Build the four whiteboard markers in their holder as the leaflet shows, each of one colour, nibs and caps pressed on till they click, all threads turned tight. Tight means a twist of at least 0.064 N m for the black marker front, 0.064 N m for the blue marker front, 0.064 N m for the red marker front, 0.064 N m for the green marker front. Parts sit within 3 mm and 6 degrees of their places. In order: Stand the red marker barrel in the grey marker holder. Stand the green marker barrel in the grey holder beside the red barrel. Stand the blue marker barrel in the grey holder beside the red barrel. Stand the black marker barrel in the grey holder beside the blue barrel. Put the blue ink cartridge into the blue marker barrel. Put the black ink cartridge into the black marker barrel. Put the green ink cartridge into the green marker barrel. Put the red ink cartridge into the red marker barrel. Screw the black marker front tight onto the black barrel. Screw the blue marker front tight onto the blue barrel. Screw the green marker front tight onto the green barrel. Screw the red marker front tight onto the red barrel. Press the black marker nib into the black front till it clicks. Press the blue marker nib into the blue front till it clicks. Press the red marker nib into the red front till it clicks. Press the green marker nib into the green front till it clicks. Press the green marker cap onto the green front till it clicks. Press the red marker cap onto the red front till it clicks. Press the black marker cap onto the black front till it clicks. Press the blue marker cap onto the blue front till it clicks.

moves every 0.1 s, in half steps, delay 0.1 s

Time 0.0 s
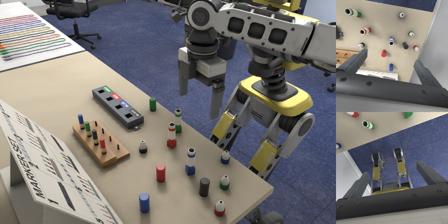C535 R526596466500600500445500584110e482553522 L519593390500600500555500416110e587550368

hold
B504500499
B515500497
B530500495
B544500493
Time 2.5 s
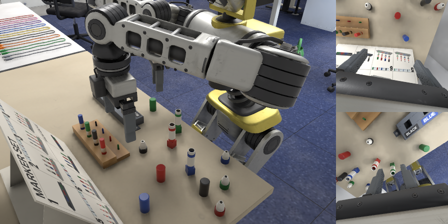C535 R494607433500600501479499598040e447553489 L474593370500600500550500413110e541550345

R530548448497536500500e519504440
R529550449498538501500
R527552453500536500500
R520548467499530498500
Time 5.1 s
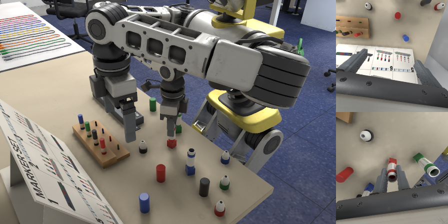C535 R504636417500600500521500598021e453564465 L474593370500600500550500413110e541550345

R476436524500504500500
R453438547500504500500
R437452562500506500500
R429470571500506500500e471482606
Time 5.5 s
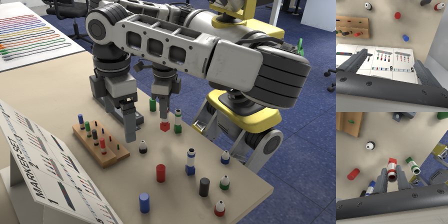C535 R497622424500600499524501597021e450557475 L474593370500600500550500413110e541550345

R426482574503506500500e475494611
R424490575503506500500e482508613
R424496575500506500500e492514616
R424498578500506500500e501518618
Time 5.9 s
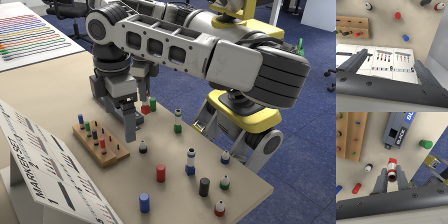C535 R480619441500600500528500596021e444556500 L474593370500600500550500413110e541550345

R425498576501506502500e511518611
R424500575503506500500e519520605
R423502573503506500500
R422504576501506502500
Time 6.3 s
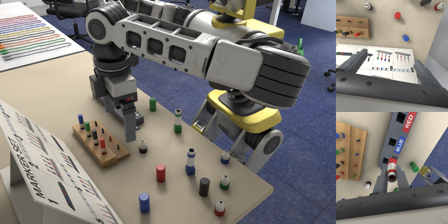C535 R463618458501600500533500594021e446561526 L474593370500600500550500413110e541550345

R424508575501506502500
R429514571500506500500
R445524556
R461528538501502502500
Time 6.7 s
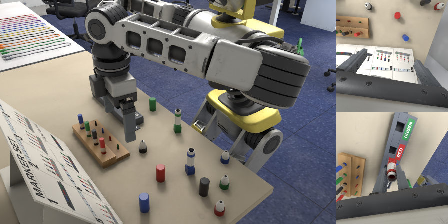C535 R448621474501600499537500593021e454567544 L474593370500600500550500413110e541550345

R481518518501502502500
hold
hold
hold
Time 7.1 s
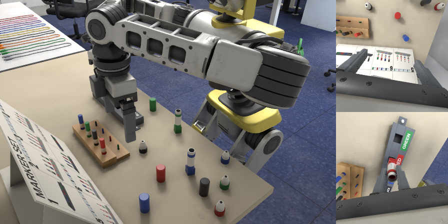C535 R444624477500600500538500593021e457570549 L474593370500600500550500413110e541550345

hold
R500508497
R502514496500502500500
R503516495
R503516495
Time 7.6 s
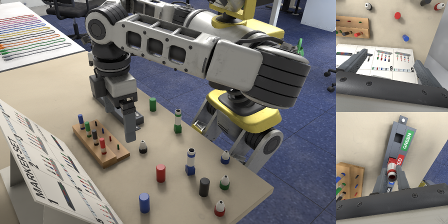C535 R444625477500600500538500592021e456570548 L474593370500600500550500413110e541550345

R500516497
R500518500
R500520500
R500522500
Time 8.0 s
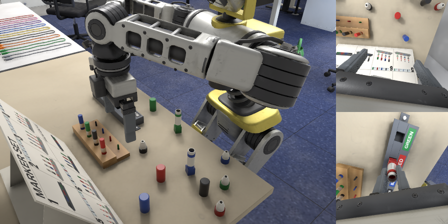C535 R444629476500600500538500592021e456571547 L474593370500600500550500413110e541550345

R500522500e500496500
R500518500e499498498
R500510500
hold
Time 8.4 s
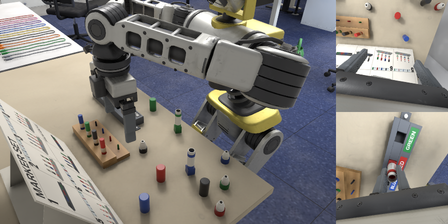C535 R444633476500600500538500592021e455571547 L474593370500600500550500413110e541550345

hold
hold
R500500500500500500515
hold
hold
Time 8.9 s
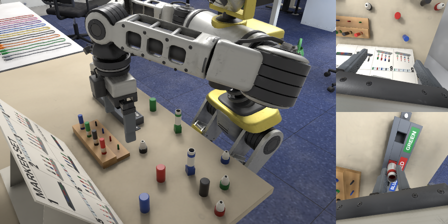C535 R445634476500600500538500592021e455572547 L474593370500600500550500413110e541550345

hold
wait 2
R500478500
R503456498
R523452487500504500500
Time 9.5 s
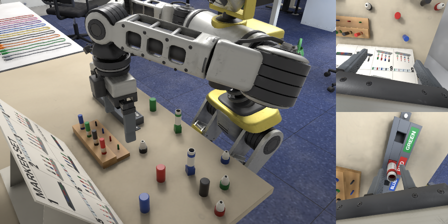C535 R444632476500600500538500592036e456571547 L474593370500600500550500413110e541550345

R545460473500508500505
R562476459501510502500
R574490452502510499500e472474448
R580498450499512498500e472476438
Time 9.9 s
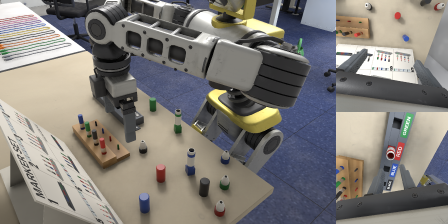C535 R453624471499600500543500590036e453568543 L474593370500600500550500413110e541550345

R580500450500512500500
R582500449500512500500
R582500449499512498500
R580500450499512498500
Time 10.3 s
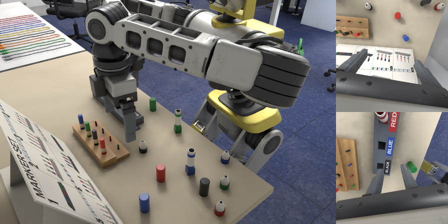C535 R471624459499600501551500586041e446563526 L474593370500600500550500413110e541550345

R580500450499512498500e491474395
R580498450499514498500
R580498450500514500500
R579500448500512500500
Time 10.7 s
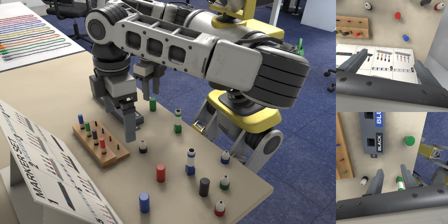C535 R489623448500600500559500581041e444558503 L474593370500600500550500413110e541550345

R577500450499512498500
R565500459499510498500
R546500471499506498500
R525500486499504498500
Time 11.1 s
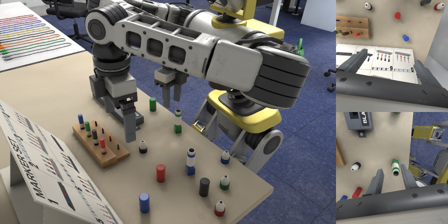C535 R505624438500600501566500575041e449555480 L475593370500600500550500413110e541550345

R509500495
hold
hold
R500516500
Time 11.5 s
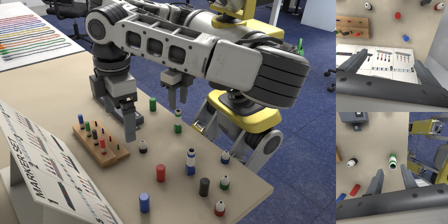C535 R509623436500600500567500574041e450555476 L474593370500600500550500413110e541550345

R503532500
R503542500
R501544502e502518486
R500538500e501514489
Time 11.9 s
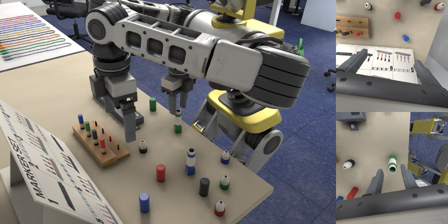C535 R509629436500600500567500574041e450558474 L474593370500600500550500413110e541550345

R500530500
R500516500
R500504500
hold
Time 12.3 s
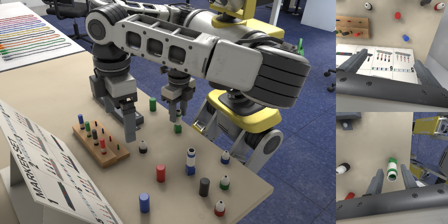C535 R509636436500600500567500574041e450561472 L474593370500600500550500413110e541550345

R500500500500500500472
hold
hold
hold
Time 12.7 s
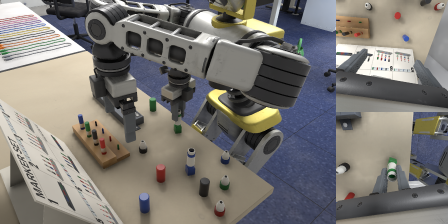C535 R509636436500600500567500574021e450561472 L474593370500600500550500413110e541550345

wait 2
R497476500500498500500
R496450498
R484428492500494500500
R467416487501492502500
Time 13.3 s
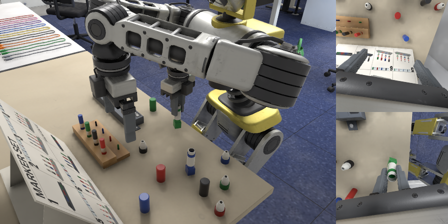C535 R509629435500600500566500575021e450558474 L474593370500600500550500413110e541550345

R446420484501492502500
R430434482500490500500
R416448487500490500500
R408458493500492500500
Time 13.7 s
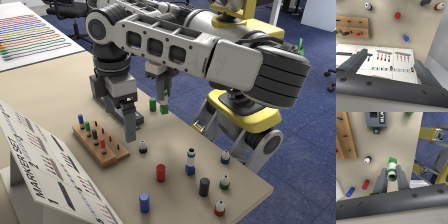C535 R496612432500600500560500580021e448552484 L474593370500600500550500413110e541550345

R404468501500492500500
R403476510501490502500
R404484520500490503500e493508562
R407488530500492500500e495508565
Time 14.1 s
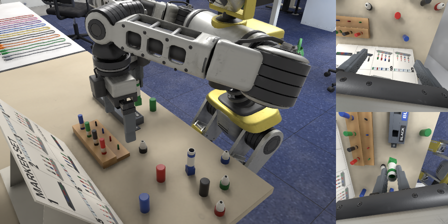C535 R474605433500600500554500584021e445554497 L474593370500600500550500413110e541550345

R408490542500492500500
R411494549501490502500
R419498559501490502500
R425502566500492500500
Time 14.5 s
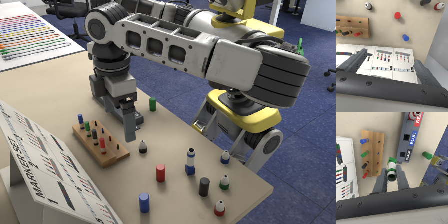C535 R454604443500600500549500587021e444557512 L474593370500600500550500413110e541550345

R431506574500492500500
R442508581501490502500
R451512587501490502500
R459516590500492500500e532518579
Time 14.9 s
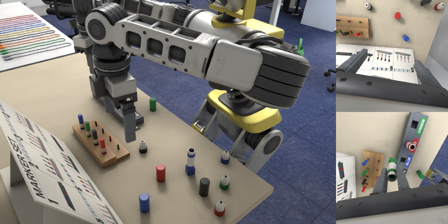C535 R440605460500600500542500591021e447562529 L474593370500600500550500413110e541550345

R468524592500492500500
R479532590501490502500
R488546585501490502500
R495556575500492500500
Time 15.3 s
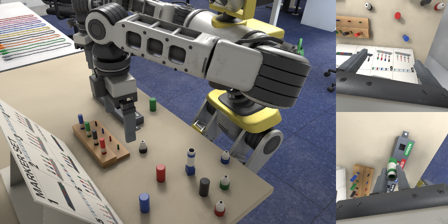C535 R434611480500600500536501593021e455568546 L474593370500600500550500413110e541550345

R499558551502494499500
R503550526502494499500
R502528509
R501508502
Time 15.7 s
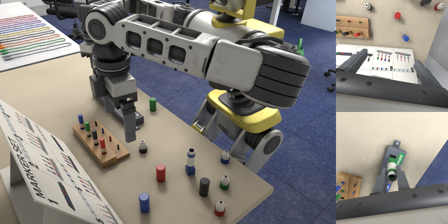C535 R434623490500600500531500595021e462573556 L474593370500600500550500413110e541550345

R500502500
hold
hold
R500508500500502500500
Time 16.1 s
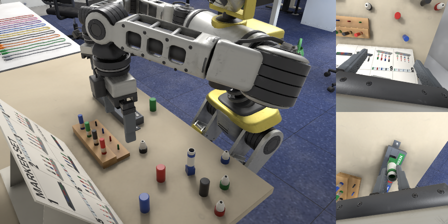C535 R434623490500600500531500595021e463573556 L474593370500600500550500413110e541550345

R500516500
R500518500500502500500
R500516500500504500500
R500516500
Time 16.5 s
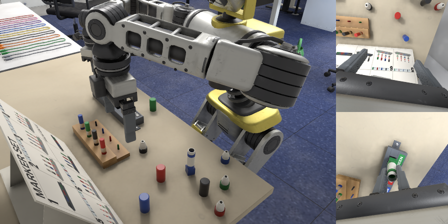C535 R434627490500600500533500595021e463574556 L474593370500600500550500413110e541550345

R500518500
R500520500
R500522500
R500522500
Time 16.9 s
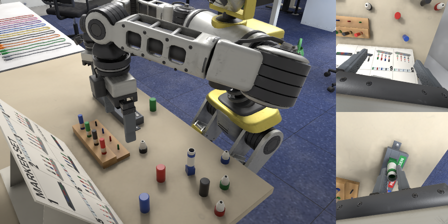C535 R434631490500600500534500594021e463575556 L474593370500600500550500413110e541550345

R500518500
R500510500
hold
hold
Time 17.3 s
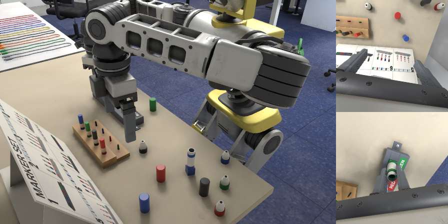C535 R434634490500600500534500594021e463576556 L475593370500600500550500413110e541550345

R500502500500500500515
hold
hold
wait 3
R500474500 L498480501
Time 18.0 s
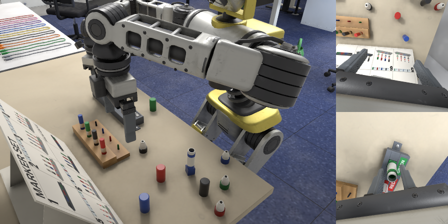C535 R434634490500600500534500594036e463576556 L474593370500600500550500413110e541550345

R502448496 L500456503
R518438478 L499434508
R537440456500502500504 L497422512
R550458438e468476462 L492420522e487452535
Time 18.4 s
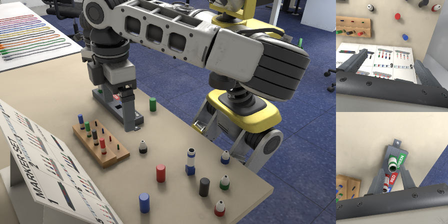C535 R436625488500600500534500594036e462574555 L474584371500600500550500413110e540546347

R560478425500502500500e461474447 L490424533e486444544
R567490420500504500500e457478435 L490440536e489450541
R568494419e456480425 L491462530e492462535
R567496417499502498500 L494482518e496480521
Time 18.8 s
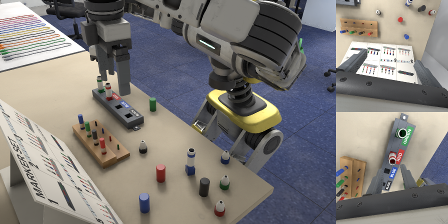C535 R448619472500600500536500593040e453569544 L472568377500600500550500413110e537536355

R567496417499504498500
R567496417
R567498417500502500500
R567500417498504501500
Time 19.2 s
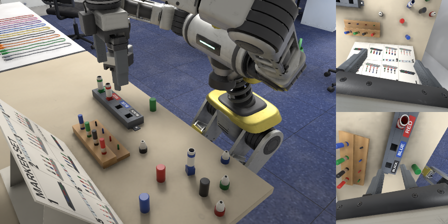C535 R463618454500600501538499593040e445565523 L472566380500600500550500413110e537533358

R567500417e493480391
R567500420499502498500e505480389
R567500420499502498500
R565500418499504498500
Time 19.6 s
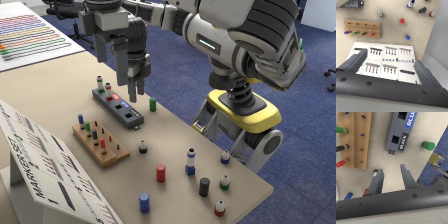C535 R478618435500600501540500592040e443561498 L472566380500600500550500413110e537533358

R567500417
R567502417498502501500
R567504417498502501500
R565504418497504500500
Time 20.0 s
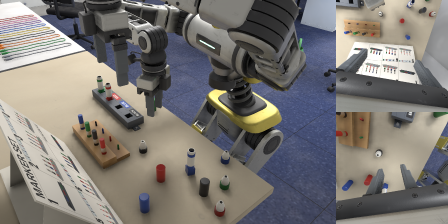C535 R493618417500600501542500591040e449559474 L472566380500600500550500413110e537533358

R565504418
R565508418500502500500
R564514422500502500500
R550520438
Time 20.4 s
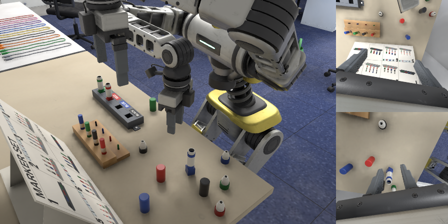C535 R508619399500600501544500590040e462560454 L472566380500600500550500413110e537533358

R534524458497502500500
R514516479
L500500500
hold
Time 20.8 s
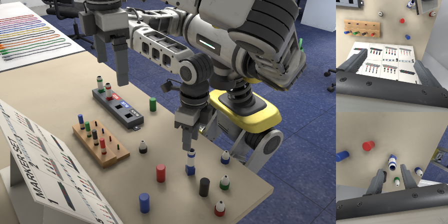C535 R516623389500600500545500589040e471563445 L472566380500600500550500413110e537533358

hold
R504516499
R509532498
R507542499
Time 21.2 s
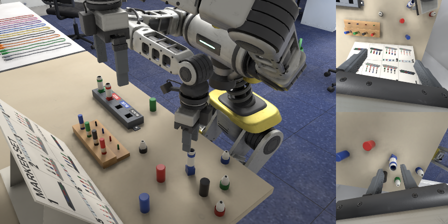C535 R516625389500600500545500589040e471564445 L472566380500600500550500413110e537533358

R500544500
R498540501
R500530500
R500516500
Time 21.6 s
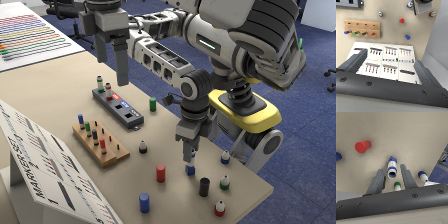C535 R517633389500600500545500589040e472568444 L472566380500600500550500413110e537533358

hold
hold
R500500500500500500473
hold
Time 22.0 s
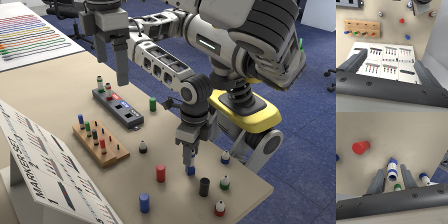C535 R517636389500600500545500589040e472569444 L472566380500600500550500413110e537533358

hold
hold
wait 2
R500474500500498500490
R495448507500496500500
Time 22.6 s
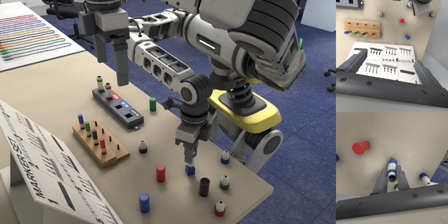C535 R517636389500600500545500589020e472569444 L472566380500600500550500413110e537533358

R477438529500494500500
R455438550500492500500
R442452568502490499500
R435470576502488499500e438476577
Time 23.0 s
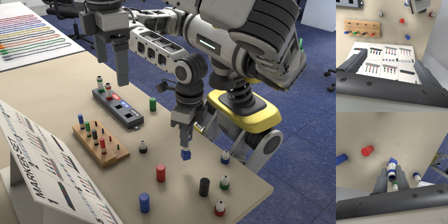C535 R512624395500600499541501591020e466563450 L472566380500600500550500413110e537533358

R433484580501488502500
R432490581503490500500
R430492583503490500500
R430496583502490499500
